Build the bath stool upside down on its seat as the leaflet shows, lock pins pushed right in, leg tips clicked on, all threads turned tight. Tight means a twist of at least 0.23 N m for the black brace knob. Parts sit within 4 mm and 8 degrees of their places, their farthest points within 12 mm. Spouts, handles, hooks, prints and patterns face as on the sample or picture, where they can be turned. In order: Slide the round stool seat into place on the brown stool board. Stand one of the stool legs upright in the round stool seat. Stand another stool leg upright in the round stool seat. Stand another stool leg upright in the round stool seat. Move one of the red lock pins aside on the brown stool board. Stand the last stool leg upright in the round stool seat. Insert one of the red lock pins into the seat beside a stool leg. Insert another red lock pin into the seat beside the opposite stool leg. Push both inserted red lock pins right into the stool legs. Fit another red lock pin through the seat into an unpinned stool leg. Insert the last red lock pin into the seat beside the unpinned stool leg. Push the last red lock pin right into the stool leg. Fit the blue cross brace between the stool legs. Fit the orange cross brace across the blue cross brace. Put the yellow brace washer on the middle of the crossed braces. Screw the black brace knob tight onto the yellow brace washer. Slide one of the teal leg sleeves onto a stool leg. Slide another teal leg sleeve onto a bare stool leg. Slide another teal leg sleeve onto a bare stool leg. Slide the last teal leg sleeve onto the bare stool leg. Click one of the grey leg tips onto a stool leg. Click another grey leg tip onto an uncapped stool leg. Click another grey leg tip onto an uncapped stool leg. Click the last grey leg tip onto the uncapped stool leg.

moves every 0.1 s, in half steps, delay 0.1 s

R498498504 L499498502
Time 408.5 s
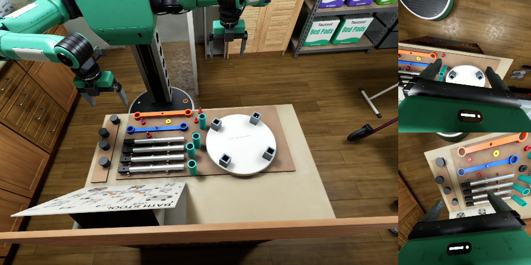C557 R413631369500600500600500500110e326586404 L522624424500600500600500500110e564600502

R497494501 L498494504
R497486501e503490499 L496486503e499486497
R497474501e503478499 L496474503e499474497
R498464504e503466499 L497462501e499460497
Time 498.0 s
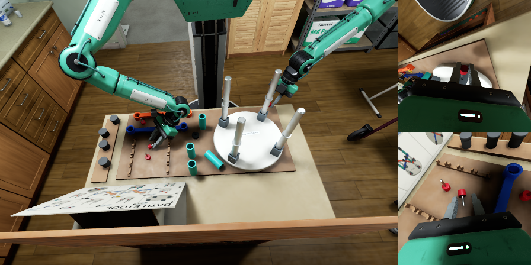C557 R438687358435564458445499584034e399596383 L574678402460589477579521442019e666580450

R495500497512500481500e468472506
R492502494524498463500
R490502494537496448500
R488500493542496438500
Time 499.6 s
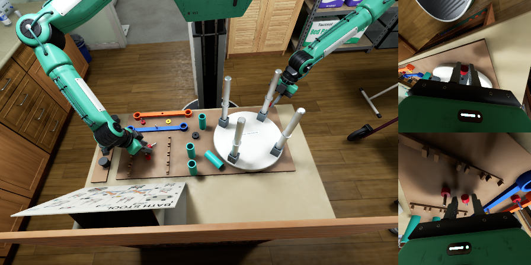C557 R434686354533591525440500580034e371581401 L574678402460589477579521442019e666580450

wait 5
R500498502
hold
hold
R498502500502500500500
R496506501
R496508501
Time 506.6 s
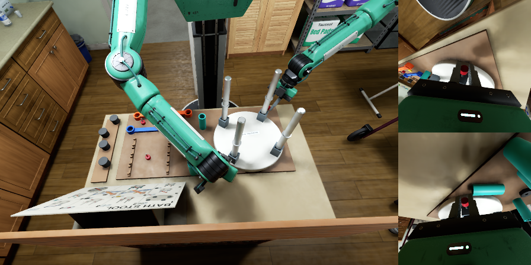C557 R517677324523591534419499558018e443590367 L572678397460589478578521441019e664582446

L491498490
hold
hold
hold
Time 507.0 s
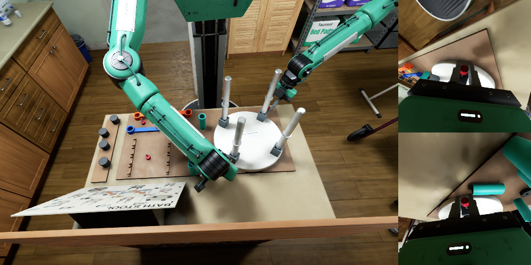C557 R517677324522592532419499559018e442589366 L571678397460589479578521441019e664582445

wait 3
R504500507
R499500502
R492500494
R486500487 L492496494
R484500483
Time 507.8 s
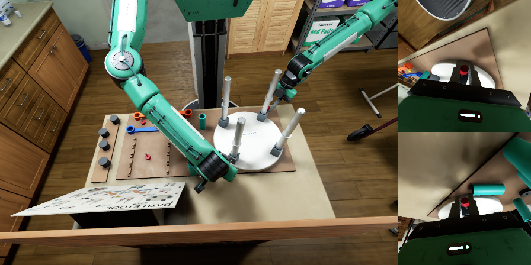C557 R517677323523591534419499558018e443590366 L571678396460589479578521441019e664583445

R483498481
hold
R496496499
hold
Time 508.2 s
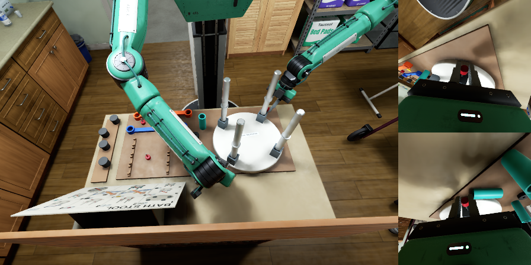C557 R514678320523591534419499558018e444590366 L570678395460589478578521441019e664583444

hold
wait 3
R502498508500502500500
R507498513500506500500
R511498518
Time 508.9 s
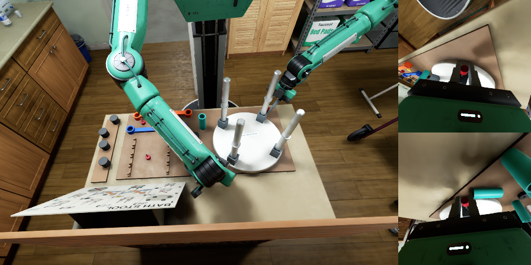C557 R515677321524591534419499559018e444590366 L570678395460589478578521441019e664583445

R511498518
R508498515
R508498515
hold
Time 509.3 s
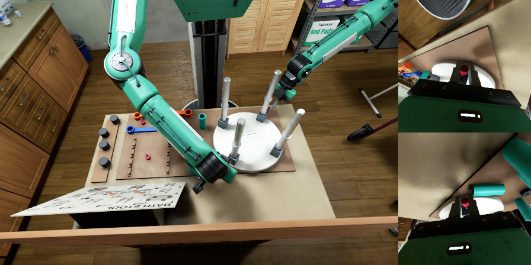C557 R517677323524591533420499560018e443590366 L571678396460589478578521441019e664583445

hold
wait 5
R498500500
R492500492
R483498481
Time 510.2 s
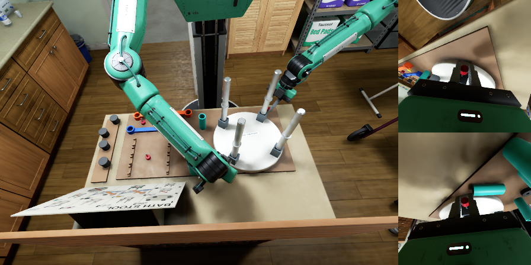C557 R517677323524591534420499560018e443590366 L571678396460589479578521441019e664583445

R478498477
R486498485
R495498495
hold
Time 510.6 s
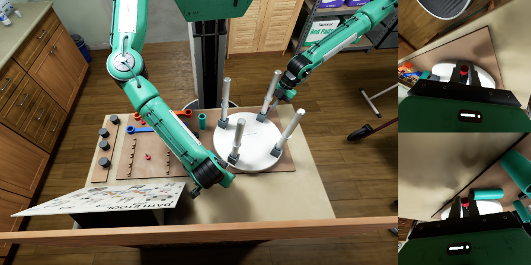C557 R514678319524591533420499560018e444590367 L571678396460589478578521441019e664583445

hold
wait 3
R502498508
R507498513
R510498516
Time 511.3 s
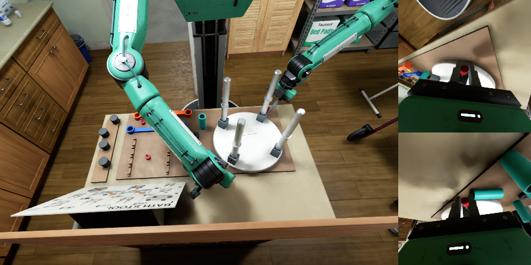C557 R514678319524591533420499560018e444590367 L571678396460589478578521441019e664583445

R508498517
R508498517e504496499
R508498515
R505498511
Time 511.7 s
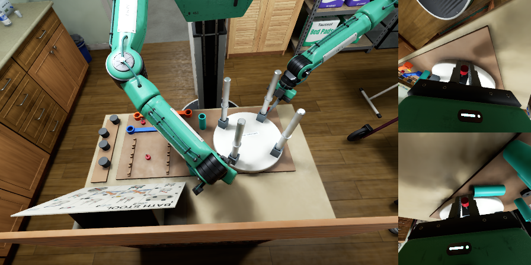C557 R517678322524591533420499560018e443590367 L571678396460589478578521441019e664583445

R507498513
R508500515
R507500513
hold
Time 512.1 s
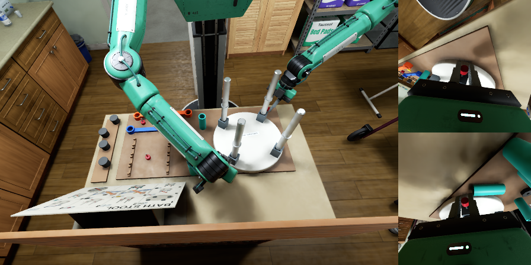C557 R517677323524592532420499561018e443589366 L571678396460589479578521441019e664582445

R507500511503500497500
hold
hold
hold
R498500500
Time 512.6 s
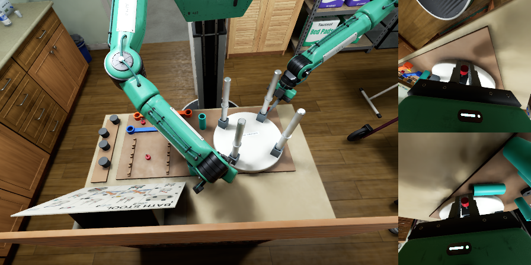C557 R517677323524591533420499561018e443590366 L571678396460589479578521441019e664582445

R491500490
R483500481
R478498477
R483498481
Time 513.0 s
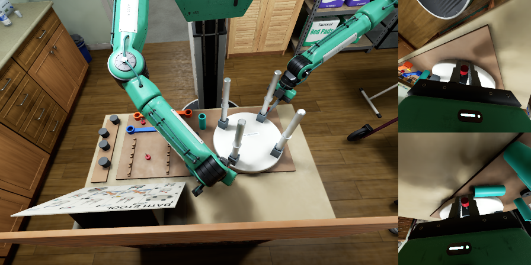C557 R515678321525591534420499560018e445590367 L571678395459589478578521441019e664583444

R492498494498500500500
hold
hold
R499496502
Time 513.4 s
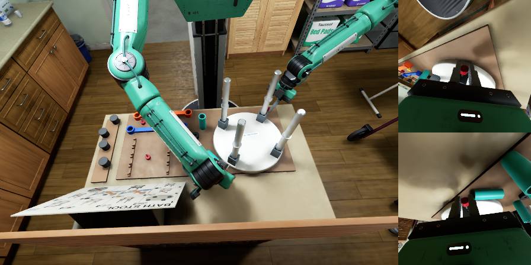C557 R514678319524591533420499561018e445590367 L571678395460589478578521441019e664583445

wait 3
R504496507
R507492513
R510492514500498500500
R510494514
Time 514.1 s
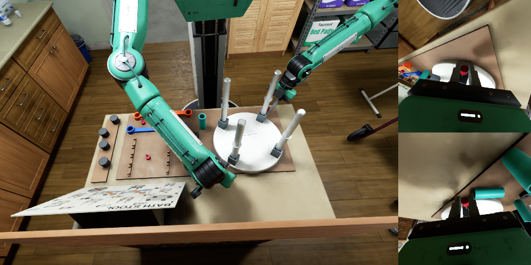C557 R515677320524591533420499561018e445590367 L571678395460589478578521441019e664583445

R510496516
R508498517
R506498515
R506498517
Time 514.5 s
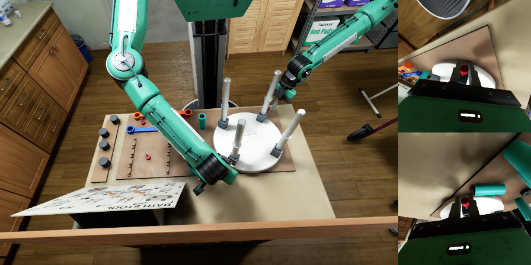C557 R517677322524591533420499560018e444590366 L571678396460589478578521441019e664583445

hold
hold
R507500513
hold
hold
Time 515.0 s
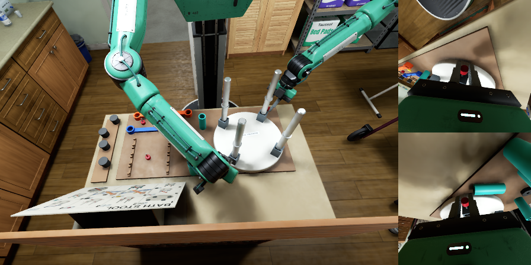C557 R517676322524592533420499560018e443590366 L571678396460589479578521441019e664582445

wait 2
R499500502
R492500492
R484500483
R481498480
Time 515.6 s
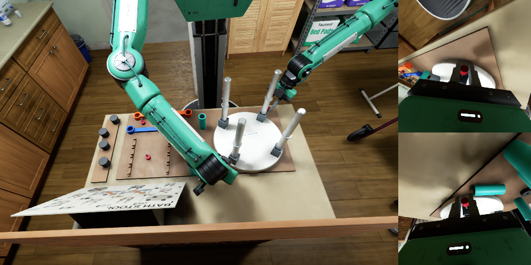C557 R516677321524591534420499560018e444590367 L571678396460589478578521441019e664582445

R486498487
R492498494
Re510494498
hold
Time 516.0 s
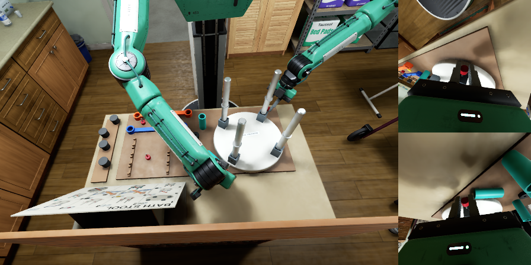C557 R514677318524591534420499560018e446590367 L571678396460589478578521441019e664583445

hold
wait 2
R500498508
R503500514
R507500519
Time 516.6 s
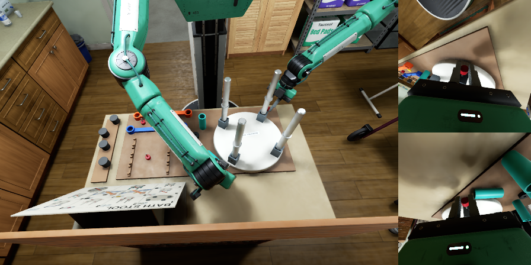C557 R514677319524591534420499560018e445589366 L571678396460589478578521441019e664583445

R507500521
R509500518
R508500517
R508498515
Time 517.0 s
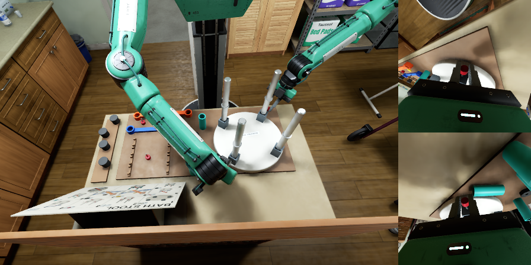C557 R516677322524591534420499560018e444590366 L571678396460589478578521441019e664583445

R505496513
R505498513500498500500
hold
R505498513
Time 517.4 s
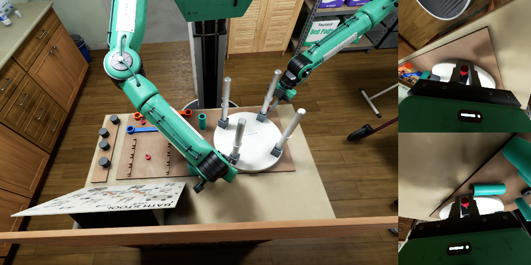C557 R517677323523592532420499560018e443589366 L571678396460589479578521441019e664582445

hold
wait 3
R499498502
R492498492
R484498483
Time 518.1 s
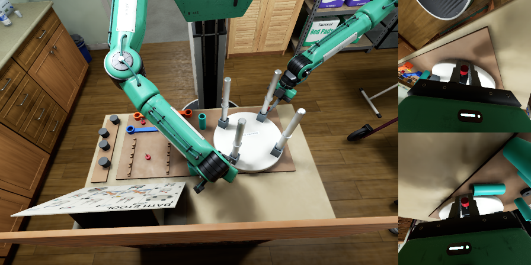C557 R517677323523592533420499559018e443589366 L571678396460589479578521441019e664582445

R478498477
R484498483
hold
hold
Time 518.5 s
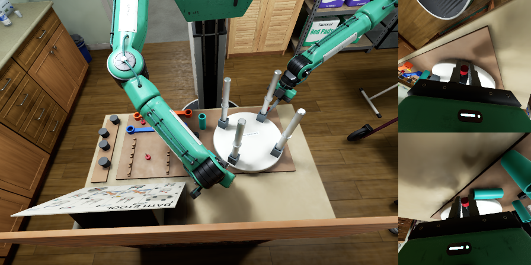C557 R514677319524591533420499560018e445590367 L571678396460589478578521441019e664583445

hold
R498498500
hold
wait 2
R503498505500502500500
